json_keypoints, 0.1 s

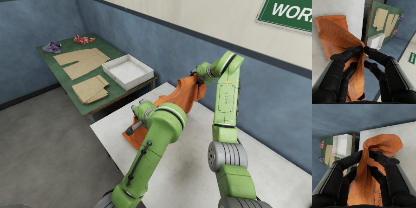R 732 -209 396, 71 17 -69, -48 -60 -64, 0, tips 19 -3 147, 18 11 147, -18 5 146, -18 -5 148. L 493 60 397, 69 35 -64, 43 51 75, 0, tips 18 5 148, 18 -10 148, -18 -6 148, -18 5 146. Base. Head 0 46. Camera 114 -1 831, 70 0 -72, 0 -100 0
{"right": {"points": [647.4, -229.2, 478.8, 737.0, -202.6, 402.9, 727.4, -214.6, 390.0], "thumb": [18.7, -3.5, 146.6], "index": [18.4, 11.3, 147.1], "middle": [-18.4, 4.8, 146.0], "ring": [-18.4, -5.4, 147.6]}, "left": {"points": [409.9, 18.6, 473.4, 496.9, 65.5, 404.6, 488.3, 55.4, 389.7], "thumb": [18.0, 5.3, 147.9], "index": [18.4, -9.8, 148.3], "middle": [-18.4, -6.3, 148.3], "ring": [-18.4, 4.6, 146.1]}, "base": [0.0, 0.0, 0.000], "head": [-0.001, 0.797]}

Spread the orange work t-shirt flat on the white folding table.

{"right": {"points": [645.5, -232.4, 455.6, 732.3, -206.4, 376.2, 722.2, -218.5, 363.9], "thumb": [18.8, 29.0, 123.6], "index": [18.4, -35.3, 112.6], "middle": [-18.4, -37.5, 111.6], "ring": [-18.4, 40.0, 110.3]}, "left": {"points": [407.5, 17.6, 450.9, 491.3, 62.7, 377.1, 482.0, 52.2, 362.9], "thumb": [18.2, -30.8, 122.3], "index": [18.4, 39.3, 109.4], "middle": [-18.4, 40.8, 109.2], "ring": [-18.4, -38.7, 111.4]}, "base": [-0.1, -0.1, 0.000]}
